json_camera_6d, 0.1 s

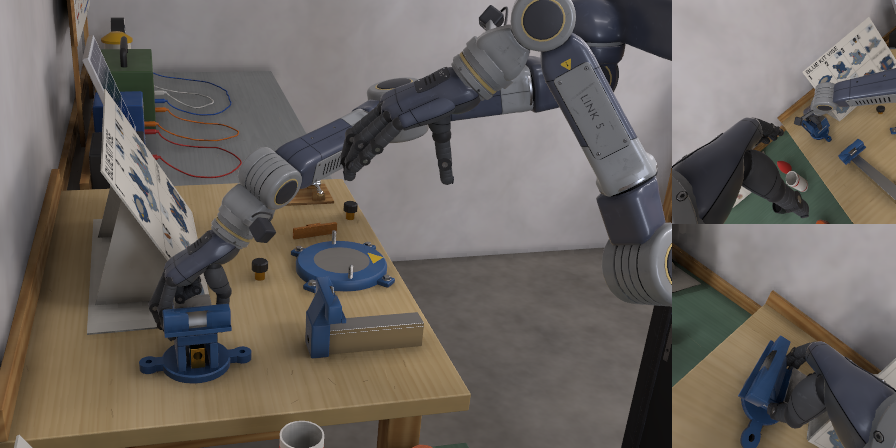R -200 145 1162, -1 94 34, -97 7 -24, 50, tips 15 15 125, 24 79 126, 6 80 125, -10 43 55, -22 42 51. L 75 -66 976, -15 85 51, 99 12 9, 96, tips 15 12 123, 21 -106 124, 4 -106 125, -13 -107 122, -28 -104 102. Base. Camera 692, 4 -91 -42
{"right": {"position": [-0.200, 0.145, 1.162], "rotation": [0.249, 0.330, -0.911, -0.968, 0.073, -0.238], "gripper": 0.050, "thumb": [0.015, 0.015, 0.125], "index": [0.024, 0.079, 0.126], "middle": [0.006, 0.080, 0.125], "ring": [-0.010, 0.043, 0.055], "little": [-0.022, 0.042, 0.051]}, "left": {"position": [0.075, -0.066, 0.976], "rotation": [-0.011, -0.520, 0.854, 0.989, 0.122, 0.087], "gripper": 0.096, "thumb": [0.015, 0.012, 0.123], "index": [0.021, -0.106, 0.124], "middle": [0.004, -0.106, 0.125], "ring": [-0.013, -0.107, 0.122], "little": [-0.028, -0.104, 0.102]}, "base": [0.000, 0.000, 0.000]}

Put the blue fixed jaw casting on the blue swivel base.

{"right": {"position": [-0.200, 0.138, 1.159], "rotation": [0.249, 0.329, -0.911, -0.968, 0.068, -0.240], "gripper": 0.035, "thumb": [0.019, 0.054, 0.113], "index": [0.022, 0.058, 0.121], "middle": [0.005, 0.060, 0.120], "ring": [-0.010, 0.043, 0.055], "little": [-0.021, 0.041, 0.051]}, "left": {"position": [0.076, -0.066, 0.976], "rotation": [-0.010, -0.519, 0.855, 0.989, 0.123, 0.087], "gripper": 0.096, "thumb": [0.015, 0.012, 0.123], "index": [0.021, -0.106, 0.124], "middle": [0.004, -0.106, 0.125], "ring": [-0.013, -0.107, 0.122], "little": [-0.028, -0.104, 0.102]}, "base": [0.000, 0.000, 0.000]}
